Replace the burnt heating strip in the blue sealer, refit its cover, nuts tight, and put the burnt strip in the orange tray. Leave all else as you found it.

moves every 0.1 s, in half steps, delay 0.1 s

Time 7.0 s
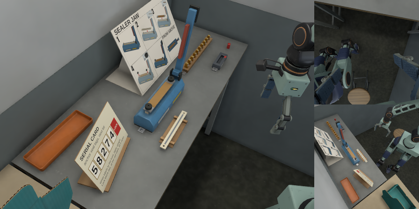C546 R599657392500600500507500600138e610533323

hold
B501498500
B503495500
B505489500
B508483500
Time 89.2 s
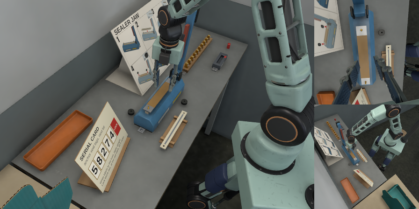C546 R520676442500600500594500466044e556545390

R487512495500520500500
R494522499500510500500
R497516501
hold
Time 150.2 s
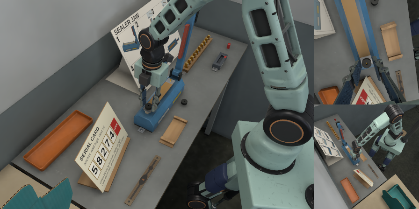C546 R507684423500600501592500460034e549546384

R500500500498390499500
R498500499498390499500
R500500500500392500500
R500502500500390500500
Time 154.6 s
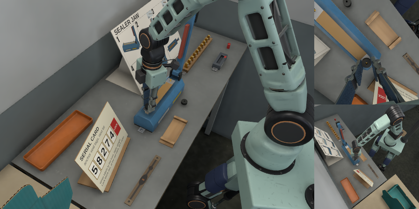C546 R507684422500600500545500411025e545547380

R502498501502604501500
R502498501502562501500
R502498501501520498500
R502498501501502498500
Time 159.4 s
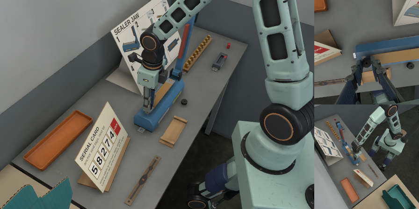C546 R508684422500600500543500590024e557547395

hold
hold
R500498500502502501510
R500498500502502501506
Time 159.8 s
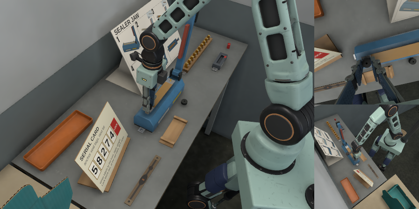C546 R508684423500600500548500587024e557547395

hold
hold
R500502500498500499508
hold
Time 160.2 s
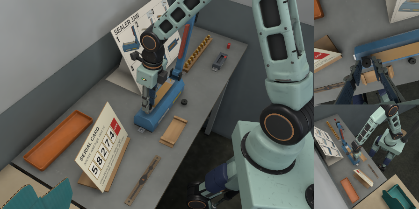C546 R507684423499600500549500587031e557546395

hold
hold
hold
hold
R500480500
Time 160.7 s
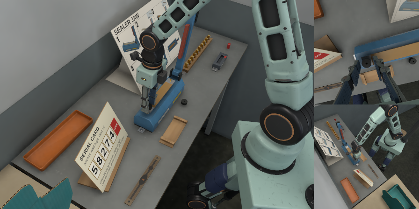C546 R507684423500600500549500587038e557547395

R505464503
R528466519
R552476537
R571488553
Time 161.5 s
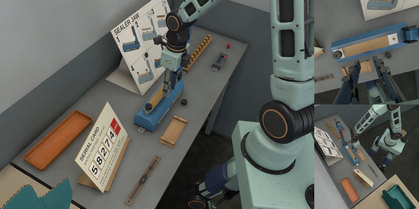C546 R528677438499600500549501587038e569542395

R578506557
R569532549
R549558535
R527576521
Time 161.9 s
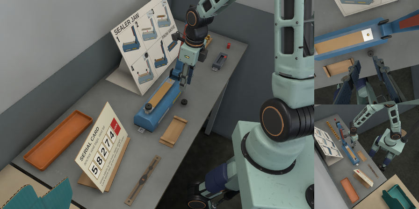C546 R544681450499600499549501587038e575544401

R509578508
R500564500
R498540499
R501520498
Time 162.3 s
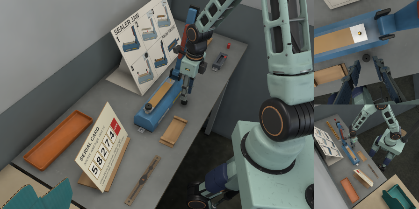C546 R546697452500600499549501587038e572552412

Re502504504
hold
hold
R498514499
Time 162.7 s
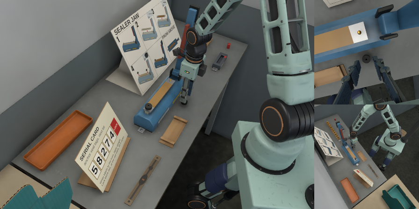C546 R546698452500600500549500587038e572553414

R497528501
R497530501
R498524499
R501514498
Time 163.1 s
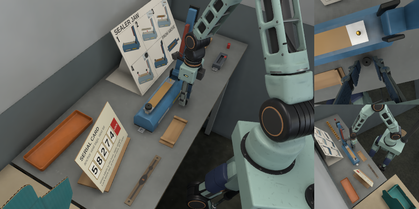C546 R545703452500600500549500587038e570556416

hold
R500500500
R500500500500500500480
hold
hold
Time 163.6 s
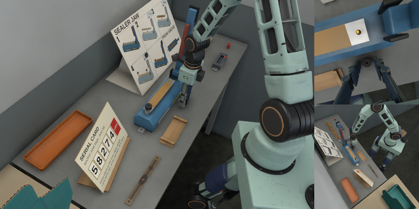C546 R545704452500600500549500587038e569557417

hold
hold
hold
hold
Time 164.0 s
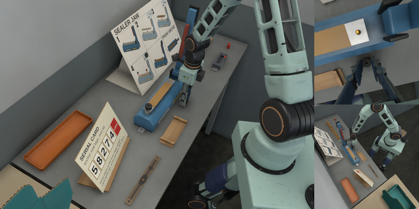C546 R546704452500600500549500587025e569557417

R500500500501500498490
hold
R500500500500500500500
hold
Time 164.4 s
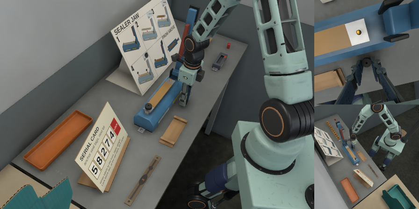C546 R546704452500600500549500587025e568557417

hold
hold
R500484500
R500462500
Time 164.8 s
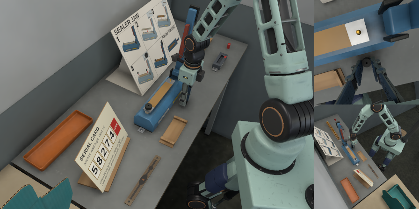C546 R546704452500600500549500587025e569557417

R500438500
R500422500
R498412499
R495410504498496499500
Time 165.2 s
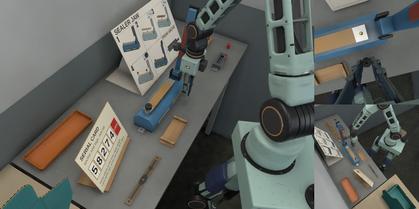C546 R545690452500600501549500587025e573550410

R484428512498486499500
R472454521498476499500
R466478527500470500500
R463494527500466500500
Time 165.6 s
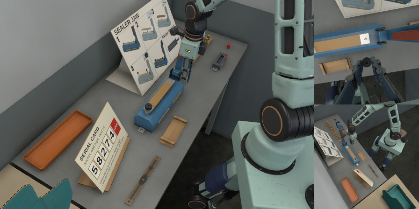C546 R541676455500600500537500593025e576544402

R463500527500466500500
R463502527500468500500
R465502524501470503500
R471506522502474501500
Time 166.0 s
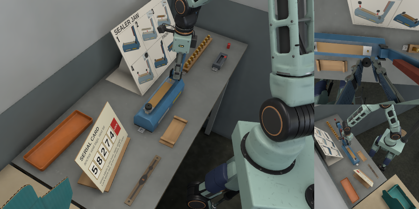C546 R533676460500600500513500599025e574548407

R482516515502482501500
R490524506500490500500e499516522
R496516502
hold
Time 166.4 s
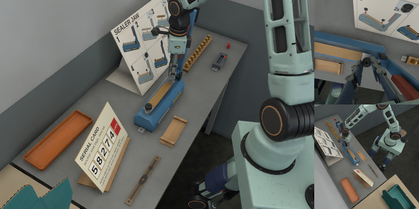C546 R529679463500600500501500600025e573551412

hold
hold
R500502500500506500500
R500504500500518500500
R500504500500526500500
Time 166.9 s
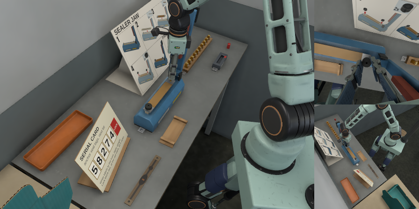C546 R529679463500600500503500600025e572552412

R501504498500532500500
R501506498500536500500
R500506500500538500500
R499506502500538500500
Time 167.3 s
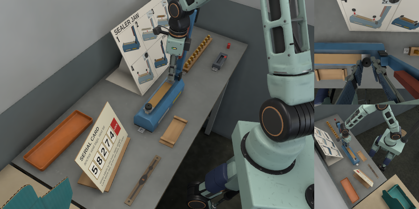C546 R530681463500600500526500596025e570552412

R500506500500538500500
R500506500502536501500
R500504500502536501500
R500504500500538500500
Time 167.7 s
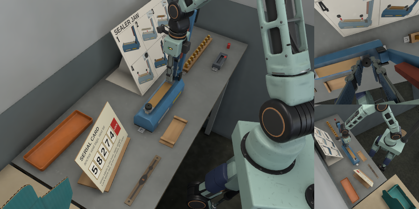C546 R530682463500600500553500585025e568552411

R500506500500538500500
R498506499500528500500
R500502500500512500500
hold
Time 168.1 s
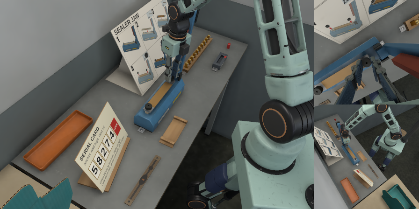C546 R529683463500600500573500568025e565552410

R500502500500500500500
hold
R500502500500524500500
R500502500500568500500
R500502500500596500500
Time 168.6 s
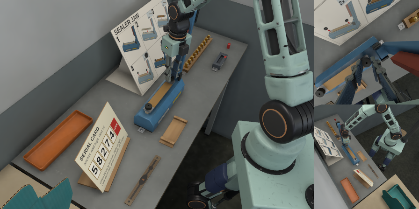C546 R529683463500600500579500561025e565552410

R500502500500606500500
R500502500502606501500
R500502500502608501500
R500502500500606500500e475504488
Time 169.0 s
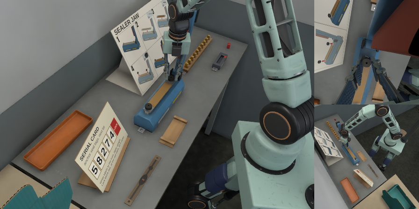C546 R529683463500600500599500488025e558552406

R500502500500606500500
R501502498502608501500
R501502498503606499500
R501502498501606498500
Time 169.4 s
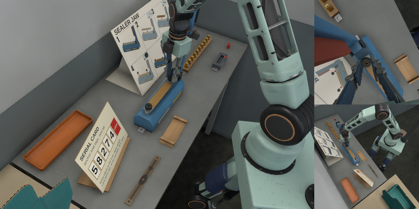C546 R529683463500600500559500419025e552553403

R501502498500608500500
R501502498502608501500
R501502498501606498500e472510484
R501502498501608498500
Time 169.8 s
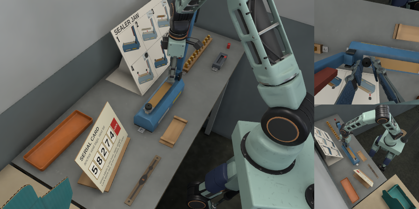C546 R529683463499600500482500402025e545555399

R501502498501608498500
R501502498501582498500
R501502498501538498500
hold
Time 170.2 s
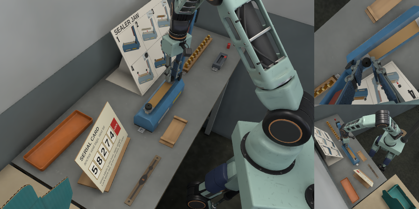C546 R529683463499600500420499440025e539558396

hold
R501502498501498498510
R501502498501490498509
R500500500500452500500
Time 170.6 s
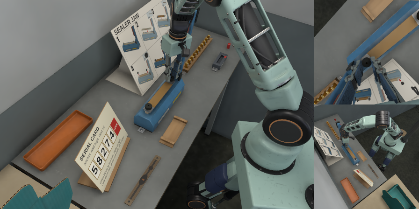C546 R530683463500600500417500444027e539558395

R499500502500412500500
R501498503500392500500
R499498502498390499500
R499500502498390499500
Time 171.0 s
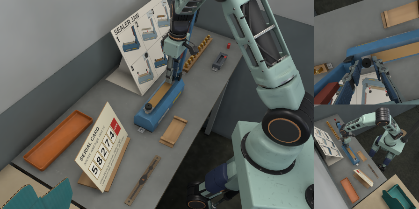C546 R530683463500600500460500408034e543556398

R500500500500392500500
R501500498500390500500
R500500500500392500500
R499500502500392500500e536492521
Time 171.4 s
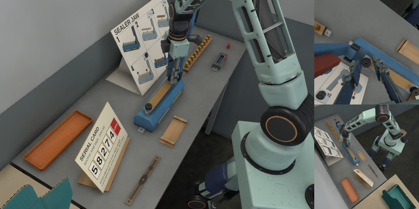C546 R530683463500600500542500409034e550554401

R500500500498390499500
R500500500497392501500
R498500499497390501500
R500500500500392500500
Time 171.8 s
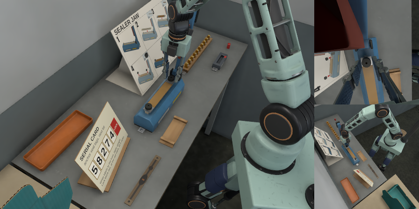C546 R529683463500600500596500470034e557552406

R500500500500388500500
R500500500498390499500
R500500500498390499500
R500500500500390500500
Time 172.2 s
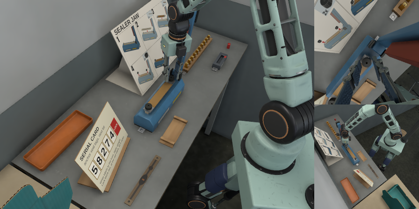C546 R529683463500600500586500550034e563552409

R500500500500390500500
R500500500498392499500e536506521
R500500500498390499500
R502500501497390501500
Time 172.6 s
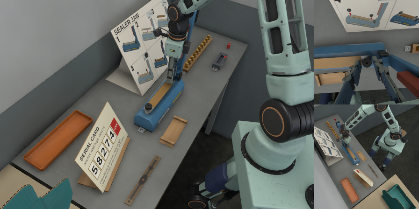C546 R529683463500600500520500598034e570553413

R500500500497396501484
R500500500500436500500
R500500500500488500500
R498500499500544500500
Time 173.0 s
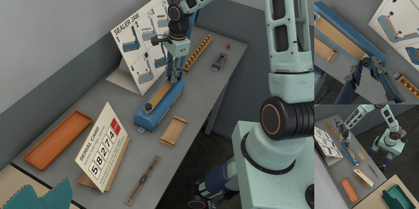C546 R530683463500600500453500588026e576554417

R498500499502590501500
R498500499502608501500
R498500499500610500490
R498500499500612500500
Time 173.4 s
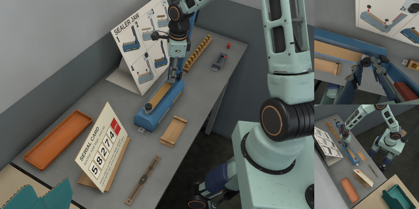C546 R530683463500600500505500600025e571553414

R498500499502610501500
R500500500502608501500
R500500500500610500500
R500500500501610498500e473500487
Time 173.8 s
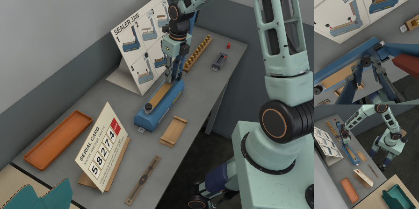C546 R530683463499600500578501562025e564552410

R500500500501608498500
R500500500502608501500
R500500500503610499500
R500500500501608498500
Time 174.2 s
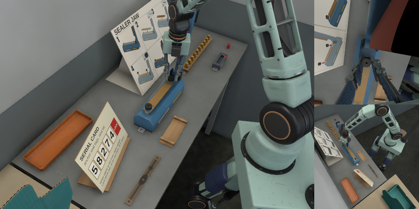C546 R529683463500600500599500483025e558552406

R500500500500610500500
R500500500500612500500
R500500500500608500500
R501500498501608498500
